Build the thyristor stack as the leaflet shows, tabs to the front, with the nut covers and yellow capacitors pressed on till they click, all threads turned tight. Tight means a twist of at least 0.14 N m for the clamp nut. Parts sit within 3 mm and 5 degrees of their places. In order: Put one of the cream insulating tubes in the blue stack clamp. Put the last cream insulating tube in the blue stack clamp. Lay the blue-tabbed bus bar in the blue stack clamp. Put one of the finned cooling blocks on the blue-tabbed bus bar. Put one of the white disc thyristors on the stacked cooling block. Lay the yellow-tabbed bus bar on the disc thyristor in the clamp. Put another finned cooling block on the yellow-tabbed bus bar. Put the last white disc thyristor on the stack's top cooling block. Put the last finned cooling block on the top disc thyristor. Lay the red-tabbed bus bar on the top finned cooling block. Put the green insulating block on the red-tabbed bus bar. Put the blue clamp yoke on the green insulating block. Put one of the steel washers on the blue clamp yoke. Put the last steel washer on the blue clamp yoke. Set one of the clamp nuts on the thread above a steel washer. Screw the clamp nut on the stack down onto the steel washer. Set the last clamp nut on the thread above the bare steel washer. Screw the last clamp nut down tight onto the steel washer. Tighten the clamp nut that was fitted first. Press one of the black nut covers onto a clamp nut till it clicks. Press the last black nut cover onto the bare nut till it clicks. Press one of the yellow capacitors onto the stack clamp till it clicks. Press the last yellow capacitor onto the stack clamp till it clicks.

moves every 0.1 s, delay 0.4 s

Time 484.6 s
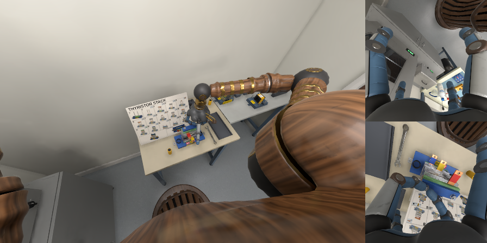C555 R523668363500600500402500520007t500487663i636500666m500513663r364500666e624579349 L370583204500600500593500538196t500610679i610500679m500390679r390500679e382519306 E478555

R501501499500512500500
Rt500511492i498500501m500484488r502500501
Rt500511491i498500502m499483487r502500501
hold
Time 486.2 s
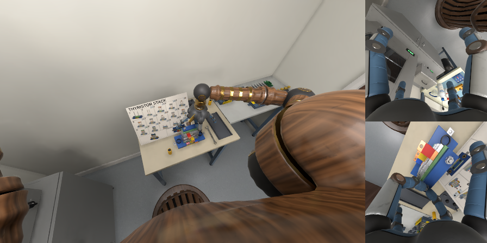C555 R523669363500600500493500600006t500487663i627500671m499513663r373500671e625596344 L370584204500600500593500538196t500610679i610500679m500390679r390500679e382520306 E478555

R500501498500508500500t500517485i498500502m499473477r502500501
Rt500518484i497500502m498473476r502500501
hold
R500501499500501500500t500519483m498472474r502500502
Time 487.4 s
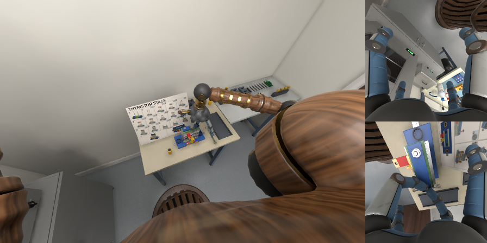C555 R523668363500600500568500573007t500487663i621500675m503514664r380500675e624609339 L370584204500600500593500538196t500610679i610500679m500390679r390500679e382520306 E478555

hold
Rt500519483i499500501m496471474r501500501
R499501499t500508494i499500500m498488491r501500500
R499501499500498500500t500499500i500500499m500500501r499500500
R499501500500481500500i501500499m500501500
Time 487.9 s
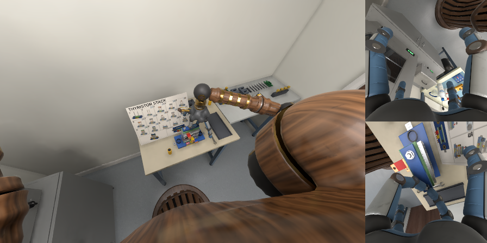C555 R523668363500600500573500569007t500487663i618500676m503514664r382500676e623609338 L370584204500600500593500538196t500610679i610500679m500390679r390500679e382520306 E478555

R500501499500461500500t500498500m500502500e503478510
R500500499500451500500t500497500m500503500
R500499499500450500500t500496500m500504500r501500500
R500499499500450501500e502472511
R500499498500451501500t500499500i508500496m499502500r492500496
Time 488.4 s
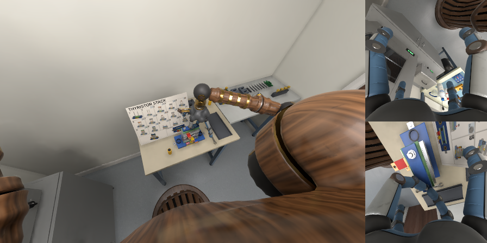C555 R523669363500600500558500582008t500486663i617500676m503514664r381500676e624605340 L370584204500600500593500538196t500610679i610500679m500390679r390500679e382520306 E478555

R501496499500457500500i515500492m498500500r483500490
R500492499500468500500i517500490m498499499r482500489
R497489498500478500500i515500490m498499499r484500489
R493489496500481500500i513500491r488500491
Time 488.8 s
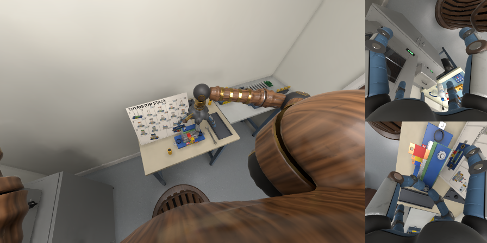C555 R523669362500600500485500599016t500482663i618500675m503518664r382500676e625593345 L370584204500600500593500538196t500610679i610500679m500390679r390500679e382520305 E478555

R485492493500481500500i510500492r492500493e486489515
R476495489500481500500r495500496e477492521
R469498487500482500500r497500497
R467500487500482500500
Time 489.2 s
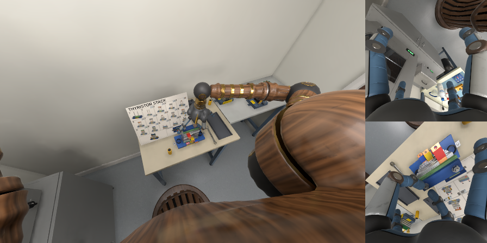C555 R522665362500600500443500582016t500482663i637500664m501518663r361500664e624586348 L370584204500600500593500538196t500610679i610500679m500390679r390500679e382520306 E478555

R471501488500481500500i501500499
R480504491500481500500r496500496
R489506494500481500500r495500496
R496507497500481501500
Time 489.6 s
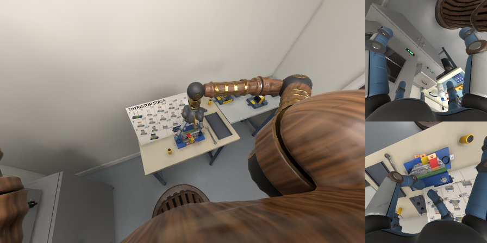C555 R511664358500600500422500563016t500482663i645500658m500518663r355500658e613584357 L370584204500600500593500538196t500610679i610500679m500390679r390500679e382520306 E478555

R500507498500481501500e498495502
R501506499500482500500e498493503
R500504499500485500500e498494503
hold
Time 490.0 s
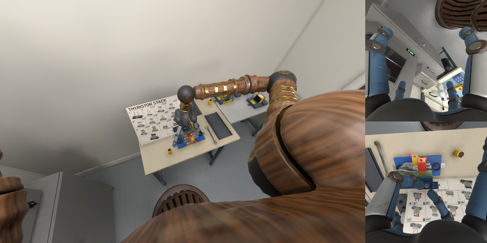C555 R503666355501600500407500537016t500482663i646500657m500518663r356500659e607584361 L370584204500600500593500538196t500610679i610500679m500390679r390500679e382519305 E478555

hold
R501499499500500500500
hold
hold
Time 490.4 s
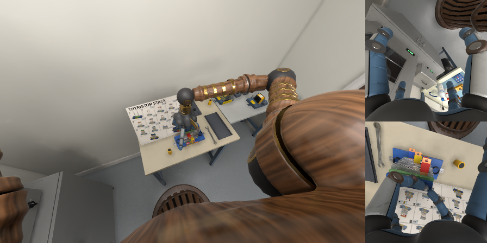C555 R503668355500600500401500513016t500482663i646500657m500518663r354500657e606582362 L370584204500600500593500538196t500610679i610500679m500390679r390500679e382519305 E478555

Rt500506500m500495500
hold
Rt500506500m500495500
Rt500503497i500500501m500495496r501500501
Rt500512490i495500504m500482485r504500503
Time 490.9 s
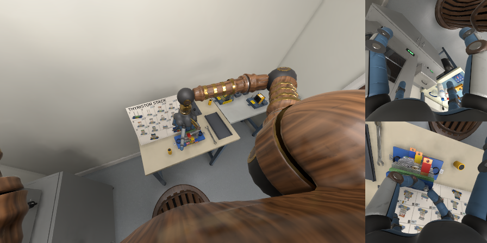C555 R503668355500600500401500513013t500484663i646500657m500517663r354500657e606581362 L370584204500600500593500538196t500610679i610500679m500390679r390500679e382519305 E478555

Rt500512489i493500506m500481484r506500505
Rt500511491i492500506m500483487r507500506
Ri493500506m500482486r508500506
Rt500512491i493500505r508500506
Rt500512490i493500505m500481485
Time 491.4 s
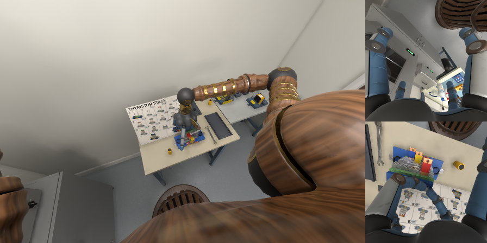C555 R503668355500600500401500513006t500488663i643500660m500514663r357500660e606581362 L370584204500600500593500538196t500610679i610500679m500390679r390500679e382519305 E478555

R500500499500507500500t500513490i494500504m500480484r505500504
R500500499500520500500t500513489i495500503r505500503
R500500499500531500500t500514489i496500503m499479483r503500502
R500500499500535500500t500514488i497500502m499478482
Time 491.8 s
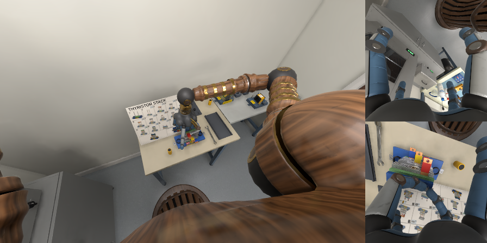C555 R503668355500600500401500513006t500488663i634500667m500514663r365500667e606581362 L370584204500600500593500538196t500610679i610500679m500390679r390500679e382519305 E478555

R500500499500528500500t500515488i497500502m499478481r502500501
R500501499500514500500t500515487m498477480
hold
Rt500516486i498500501m497475479r503500502
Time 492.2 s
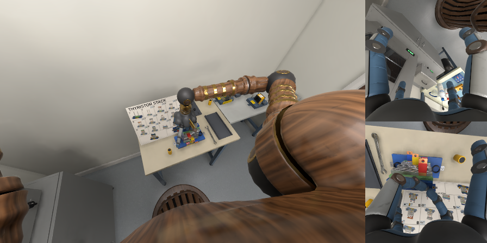C555 R503668355500600500411500545006t500488663i629500670m501514663r370500670e607588360 L370584204500600500593500538196t500610679i610500679m500390679r390500679e382519305 E478555

Ri497500501m497475478r503500502
R500501499501506500500t500517485m497474477r503500502e499499501
R500501498501517500500
R500501499500525500500t500518484i499500501m497473475
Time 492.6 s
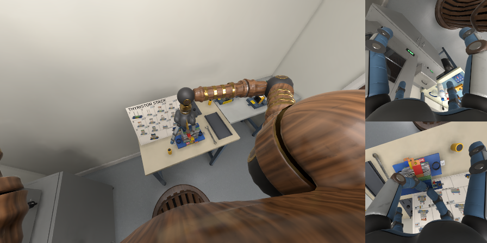C555 R503668355500600500421500561007t500487663i626500672m502514663r373500671e607590360 L370584204500600500593500538196t500610679i610500679m500390679r390500679e382520306 E478555

R500501499500529500500
R500501499500530500500t500519483i498500501m496472474r501500500
R499501498500529500500i497500501m495471472
R499501498500529500500t500520482m493470472r502500501e499515495
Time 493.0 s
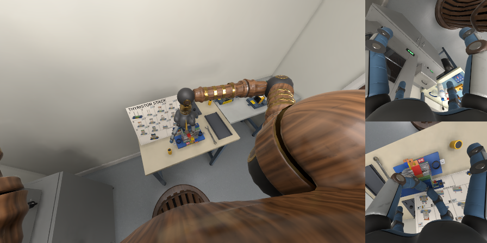C555 R503668355500600500432500573007t500488663i623500673m502514663r376500673e607592359 L370584204500600500593500538196t500610679i610500679m500390679r390500679e382520306 E478555

R499501498500529500500t500521481i498500501m492469471r503500502
R499501499501524500500
R499501499501512500500t501521480i498500501m491468469r503500501
R500501499500503500500t501521480m491468468r501500500
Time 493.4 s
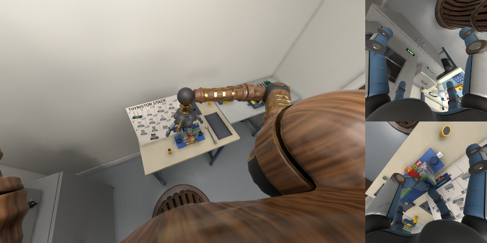C555 R503668355500600500469500595007t500487664i621500674m505514663r377500674e607599356 L370584204500600500593500538196t500610679i610500679m500390679r390500679e382520306 E478555

Rt501521480i498500501m491467467r502500500
Rt501522479i498500501m491467466r502500501
R501499499500500500500
Rt501522479i498500501m490466465r502500501
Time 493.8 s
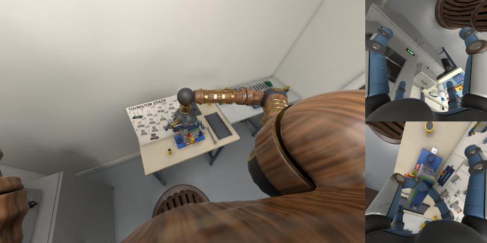C555 R503668355500600500496500600007t500488663i619500675m505514664r381500676e607603355 L370584204500600500593500538196t500610679i610500679m500390679r390500679e382520306 E478555

hold
Rt502522479r502500501
Rt501515487m496475478r501500500
Rt500504497i501500500m498493496r499500500
Rt500499500m500501500
R500500499t500498500m500502500
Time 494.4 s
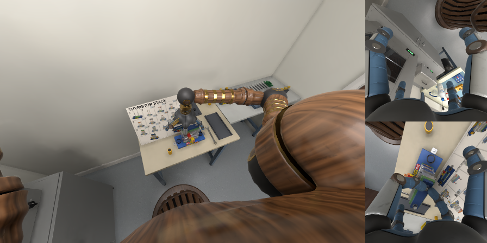C555 R503668355500600500496500600007t500488663i616500677m505514664r384500677e608603354 L370584204500600500593500538196t500610679i610500679m500390679r390500679e382520305 E478555

Rt500497500m500503500
Rt500497500m500503500
Rt500497500i506500497m499503500r494500496
Ri516500491m497501500r484500491
Ri517500490m496500500r481500489
Ri516500489r482500488
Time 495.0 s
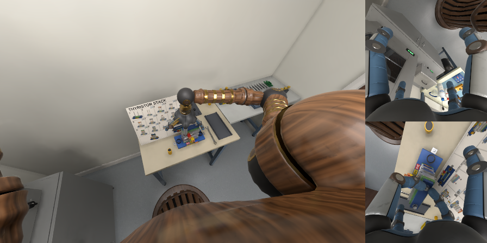C555 R503668355500600500496500600012t500485663i617500676m505517664r383500677e607603355 L370584204500600500593500538196t500610679i610500679m500390679r390500679e382520305 E478555

Ri514500490m498500499r488500490
R501499499i510500492r491500493
Ri507500495r494500495
Rm499500500
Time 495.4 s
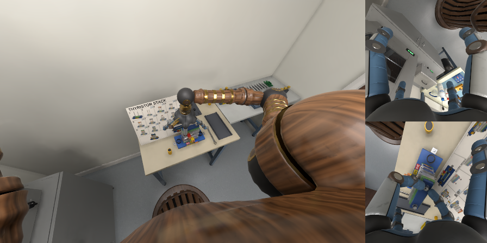C555 R503668355500600500496500600015t500483663i635500667m502518664r364500666e607603355 L370584204500600500593500538196t500610679i610500679m500390679r390500679e382520305 E478555

Rt500502499m499499500
R500501499500505500500t500506499m499495500
R500502500500513500500i501500499m500495500
R500501500501513500500t500505500m500495500
Rt500503498i501500499m500495497r501500501
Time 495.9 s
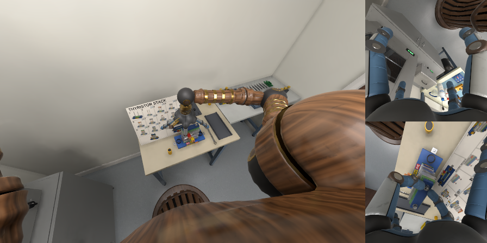C555 R503668355500600500496500600015t500483663i645500658m500518663r354500658e607603355 L370584204500600500593500538196t500610679i610500679m500390679r390500679e382520305 E478555

R501501500500501500500t500503497i499500500m500496496r503500503
Ri499500501r504500503
Ri499500500r503500502
Ri501500499m500497498r502500501
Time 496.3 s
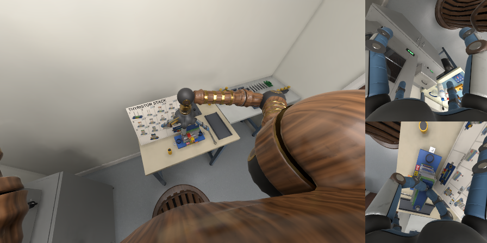C555 R503669355500600500510500599007t500487663i644500659m500514664r354500658e607605354 L370584204500600500593500538196t500610679i610500679m500390679r390500679e382520306 E478555

Rr502500502
Ri498500502
hold
hold
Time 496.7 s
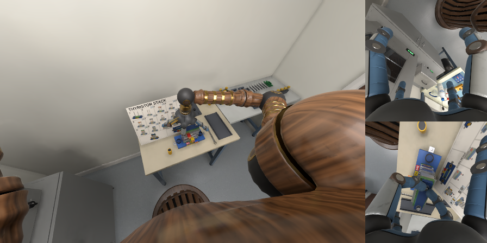C555 R503669355500600500511500599007t500487662i641500662m500514662r359500661e607605353 L370584204500600500593500538196t500610679i610500679m500390679r390500679e382520306 E478555

Ri500500499
hold
Ri500500499r499500499
hold
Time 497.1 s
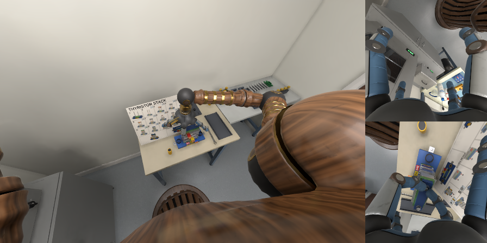C555 R503669355500600500511500599007t500487662i640500663m500514662r360500663e607605353 L370584204500600500593500538196t500610679i610500679m500390679r390500679e382520306 E478555

hold
Ri499500501r501500501
hold
hold
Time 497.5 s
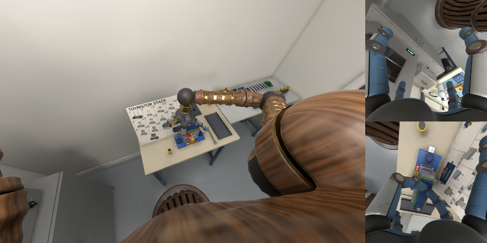C555 R503669355500600500511500599007t500487662i639500662m500514662r360500662e607605353 L370584204500600500593500538196t500610679i610500679m500390679r390500679e382520306 E478555

Rr499500499
hold
hold
Rr501500500
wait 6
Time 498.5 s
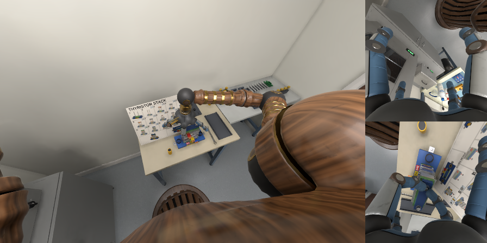C555 R503669355500600500511500599007t500487662i638500663m500514662r361500663e607605353 L370584204500600500593500538196t500610679i610500679m500390679r390500679e382520306 E478555

hold
hold
R500500499500506500500
R500499499500511500500m499498499
R501499499500508500500
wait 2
Rt500504497i499500501m499496498r501500501
Rt500505496m499495497r502500502
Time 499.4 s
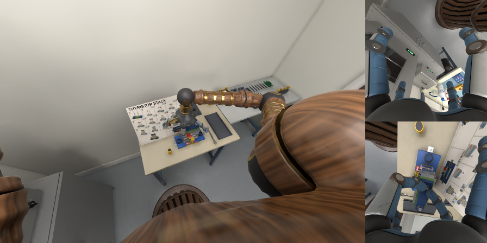C555 R503669355500600500520500598007t500487662i638500663m500514662r361500663e607607353 L370584204500600500593500538196t500610679i610500679m500390679r390500679e382520306 E478555

Ri498500502m499494496
Rt500506496m499493496r502500502
Rt500506495i498500502m499492495r502500502
Rt500507495i498500502r502500502
Rt500508494i498500501m499491494r502500501
hold
Rm499489493
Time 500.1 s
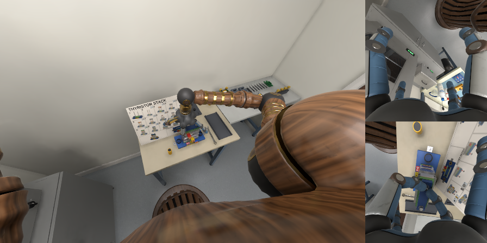C555 R503669355500600500521500598006t500487662i637500665m500514662r363500665e607607353 L370584204500600500593500538196t500610679i610500679m500390679r390500679e382520306 E478555

Rt500509493i499500501m499488492r501500501
hold
Rt500510492i497500502m499487490r503500502
hold
Rt500511491i498500501m499486489r502500501
R501500500500504500500i499500501m499485489r502500501
R501500500500507500500t500512490i498500501m499484488
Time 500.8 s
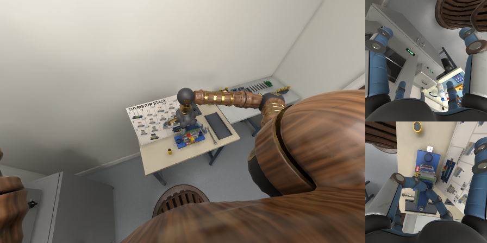C555 R503668355500600500521500598006t500487662i632500668m500514663r368500668e607607353 L370584204500600500593500538196t500610679i610500679m500390679r390500679e382520306 E478555

R501500500500508500500e499502500
R500500500501509500500t500513489i498500501m498483486r501500501
R500500500501509500500
R500500500500509500500t500514488i498500501m497481485r502500501
R500501500500509500500m497480484r503500501e499499501
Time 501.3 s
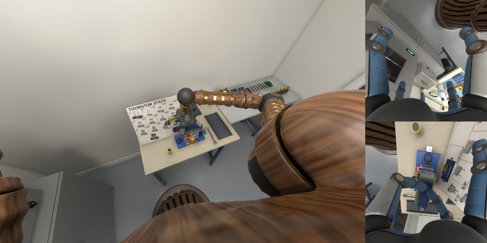C555 R503668355500600500527500596006t500487662i630500670m501514663r370500669e607608352 L370584204500600500593500538196t500610679i610500679m500390679r390500679e382520306 E478555

R500501500500509500500e500494503
R500501500500509500500t500516486i498500501m496479482r501500501e501492504
R500501500500508500500e500492504
R500501500500505500500i498500501m495477481r502500501
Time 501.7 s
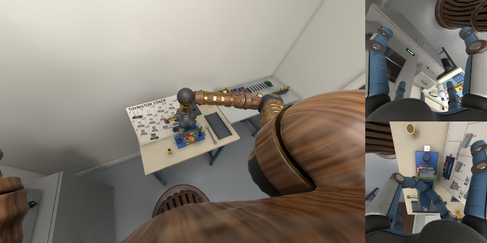C555 R503668355500600500539500592007t500487663i628500670m502514663r372500671e607609352 L370584204500600500593500538196t500610679i610500679m500390679r390500679e382520306 E478555

Rt500517485i498500501m494476480r503500501
hold
Rt501518484i498500502m494475478r501500501
hold
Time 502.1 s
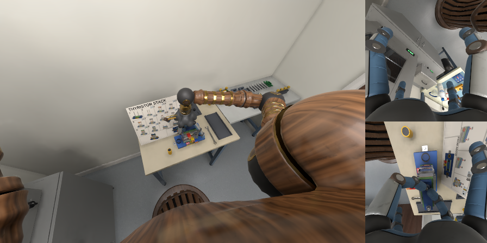C555 R503669355501600500549500587007t500487663i626500671m503514663r373500671e607606354 L370584204500600500593500538196t500610679i610500679m500390679r390500679e382520306 E478555

Rt501519483i498500502m494474477r502500501
hold
Rt501520482i498500501m494473475r502500501
R500501500500502500500
R500501500500505500500t501520481m493472474r502500501
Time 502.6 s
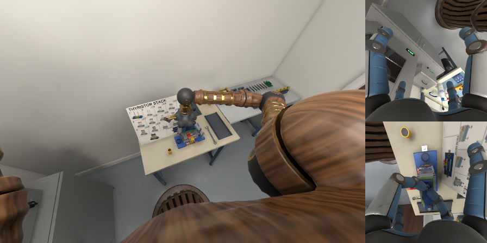C555 R503669355501600500549500587007t500487663i623500674m503514663r378500673e607606354 L370584204500600500593500538196t500610679i610500679m500390679r390500679e382520306 E478555

R500501500500508501500t501521481i498500500m493471473
R500501500501510501500t501521480i498500501m493470472r503500501
R500501500501510500500t501522479i497500501m493470471r502500501e498503500
hold
Rt501522478i498500501m492469469r502500501
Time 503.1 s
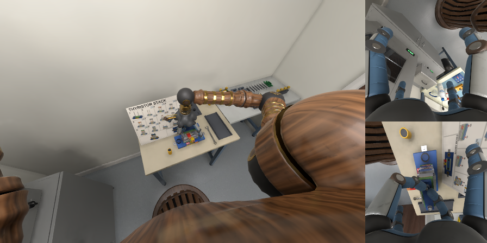C555 R503669355500600500554500584007t500487663i621500675m503514663r379500674e607607353 L370584204500600500593500538196t500610679i610500679m500390679r390500679e382520306 E478555

Rt501523478i498500501m492468469
Rt501523478r502500501
R501499499500500500500t502523478i498500501r502500501
Rt502523477m492468468
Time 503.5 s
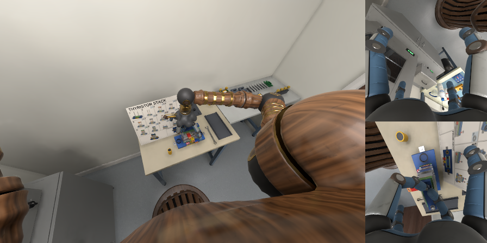C555 R503668355500600500561500579007t500487663i617500676m503514663r382500676e607608353 L370584204500600500593500538196t500610679i610500679m500390679r390500679e382520306 E478555

Rt502523477
Rt502523477r501500501
Rt501520481m493471473
Rt501509493m497487491
Rt500499500m500500501r500500499
R500500499m500501500
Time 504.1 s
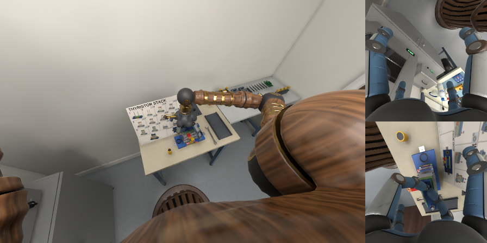C555 R504668355500600500560500580007t500487663i616500677m503514663r384500677e607607352 L370584204500600500593500538196t500610679i610500679m500390679r390500679e382520305 E478555

Rt500498500m500502500r499500499
Rt500497500m500503500
Rt500496500m500504500
Ri509500496m499503500r491500496
Ri517500491m498501500r485500492
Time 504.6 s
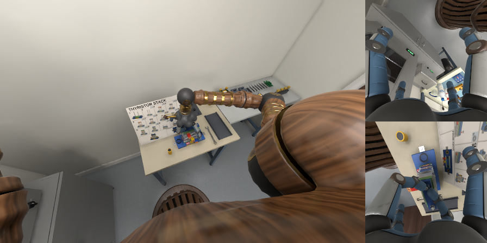C555 R503668355500600500561500580009t500486663i616500677m503515663r384500676e607608353 L370584204500600500593500538196t500610679i610500679m500390679r390500679e382520305 E478555

Ri517500490m498500500r479500488
Ri516500489m498500500r481500488
Ri514500489r487500491
Ri511500491r493500494
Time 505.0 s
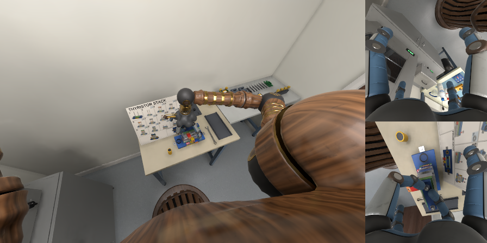C555 R503668355500600500561500579016t500482663i624500673m502518663r376500673e607608352 L370584204500600500593500538196t500610679i610500679m500390679r390500679e382520305 E478555

hold
hold
R500493500500501500500i502500499
R500487500r499500499
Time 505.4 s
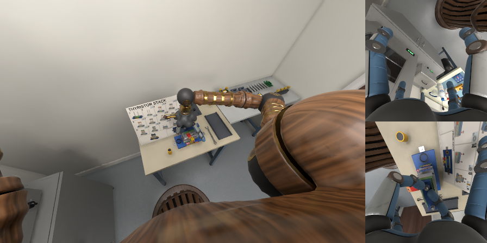C555 R503668355500600500561500579016t500482663i642500660m500518663r357500660e607608352 L370584204500600500593500538196t500610679i610500679m500390679r390500679e382520305 E478555

R500490499
hold
hold
hold
